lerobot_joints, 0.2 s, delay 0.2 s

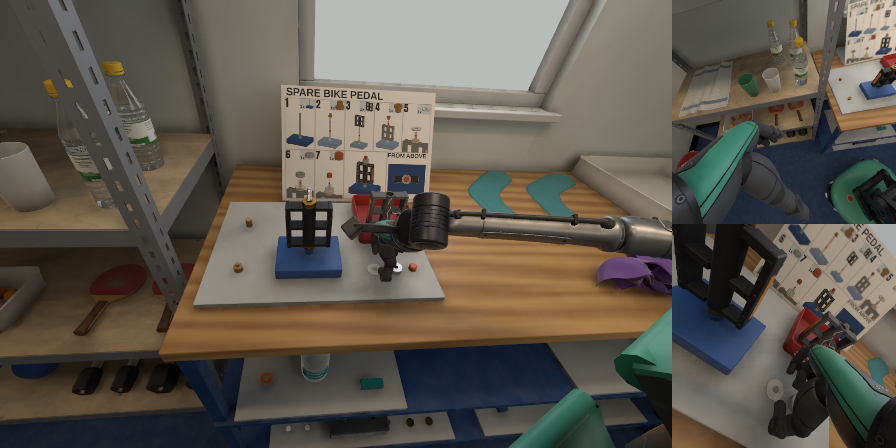R joints 95 88 -102 132 43 -67 78, 439 -329 867, -1 1 -100, 93 -37 -1, 26, tips 16 18 106, 16 75 108, 6 44 74, -10 40 66, -21 39 59. L joints 94 71 -35 96 103 -115 32, 401 346 1209, -31 -29 -91, -95 13 29, 96, tips 15 12 123, 21 -106 124, 4 -106 125, -13 -107 122, -28 -104 102. Torso joints 226. Base. Head -28 32. Camera 143 -42 1288, 67 -40 -63, -47 -88 7
{"right_j1.pos": 95.0, "right_j2.pos": 88.0, "right_j3.pos": -102.4, "right_j4.pos": 131.9, "right_j5.pos": 42.9, "right_j6.pos": -66.8, "right_j7.pos": 78.4, "right_grip.pos": 27, "right_thumb_x.pos": 16.0, "right_thumb_y.pos": 18.4, "right_thumb_z.pos": 106.3, "right_index_x.pos": 16.2, "right_index_y.pos": 75.0, "right_index_z.pos": 107.6, "right_middle_x.pos": 5.8, "right_middle_y.pos": 43.6, "right_middle_z.pos": 74.3, "right_ring_x.pos": -9.8, "right_ring_y.pos": 40.2, "right_ring_z.pos": 66.0, "right_little_x.pos": -21.1, "right_little_y.pos": 39.2, "right_little_z.pos": 59.3, "left_j1.pos": 93.5, "left_j2.pos": 71.5, "left_j3.pos": -35.3, "left_j4.pos": 95.8, "left_j5.pos": 103.2, "left_j6.pos": -114.7, "left_j7.pos": 32.1, "left_grip.pos": 100, "left_thumb_x.pos": 15.0, "left_thumb_y.pos": 12.0, "left_thumb_z.pos": 123.1, "left_index_x.pos": 21.1, "left_index_y.pos": -105.7, "left_index_z.pos": 124.2, "left_middle_x.pos": 4.0, "left_middle_y.pos": -106.2, "left_middle_z.pos": 125.3, "left_ring_x.pos": -12.5, "left_ring_y.pos": -106.9, "left_ring_z.pos": 121.5, "left_little_x.pos": -28.1, "left_little_y.pos": -104.4, "left_little_z.pos": 102.2, "t1.pos": 226.2, "forward.pos": 0.0, "left.pos": 0.0, "turn_left.pos": 0.0, "pan.pos": -28.1, "tilt.pos": 31.6}

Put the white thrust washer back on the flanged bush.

{"right_j1.pos": 93.7, "right_j2.pos": 87.2, "right_j3.pos": -103.2, "right_j4.pos": 131.1, "right_j5.pos": 41.1, "right_j6.pos": -65.7, "right_j7.pos": 79.7, "right_grip.pos": 27, "right_thumb_x.pos": 15.9, "right_thumb_y.pos": 18.0, "right_thumb_z.pos": 106.9, "right_index_x.pos": 15.7, "right_index_y.pos": 75.0, "right_index_z.pos": 107.8, "right_middle_x.pos": 5.8, "right_middle_y.pos": 43.7, "right_middle_z.pos": 74.3, "right_ring_x.pos": -9.9, "right_ring_y.pos": 40.2, "right_ring_z.pos": 66.0, "right_little_x.pos": -20.8, "right_little_y.pos": 39.2, "right_little_z.pos": 59.5, "left_j1.pos": 93.5, "left_j2.pos": 71.5, "left_j3.pos": -35.3, "left_j4.pos": 95.8, "left_j5.pos": 103.2, "left_j6.pos": -114.7, "left_j7.pos": 32.1, "left_grip.pos": 100, "left_thumb_x.pos": 15.0, "left_thumb_y.pos": 12.0, "left_thumb_z.pos": 123.1, "left_index_x.pos": 21.1, "left_index_y.pos": -105.7, "left_index_z.pos": 124.2, "left_middle_x.pos": 4.0, "left_middle_y.pos": -106.2, "left_middle_z.pos": 125.3, "left_ring_x.pos": -12.6, "left_ring_y.pos": -106.9, "left_ring_z.pos": 121.5, "left_little_x.pos": -28.2, "left_little_y.pos": -104.4, "left_little_z.pos": 102.2, "t1.pos": 226.2, "forward.pos": 0.1, "left.pos": 0.0, "turn_left.pos": 0.0, "pan.pos": -28.1, "tilt.pos": 31.6}
